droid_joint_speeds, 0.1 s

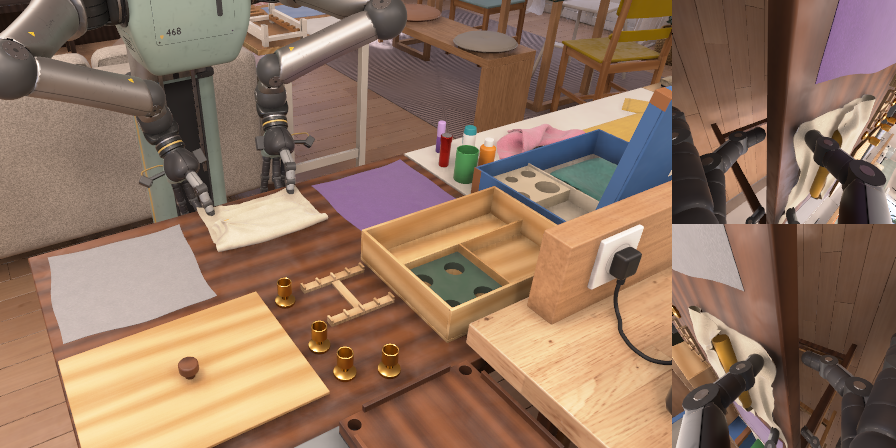R joints 88 38 -129 141 -46 -72 -10, 406 -132 795, 64 15 -75, -77 4 -64, 39, tips 0 -30 145, 23 102 130, 0 26 147, -23 102 130. L joints 85 23 -121 134 -66 -66 9, 420 62 795, 62 -21 -75, 77 -4 64, 40, tips 0 31 145, 23 -100 132, 0 -27 146, -23 -103 129. Torso joints 675. Base. Camera 1503 -515 1505, -70 46 -55, 55 83 0

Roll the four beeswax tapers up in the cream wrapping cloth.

[-0.26, 0.04, 0.32, 0.01, -0.50, -0.05, 0.26, 0.82, 0.000, 0.010, 0.002, 0.000, 0.000, 0.000, 0.000, 0.030, 0.000, 0.000, 0.000, 0.000, -0.03, -0.04, 0.02, 0.01, -0.15, -0.02, 0.16, 0.76, 0.000, 0.083, 0.002, 0.000, 0.000, 0.000, 0.000, -0.072, 0.000, 0.000, 0.000, 0.000, 0.010, 0.000, 0.000, 0.00]
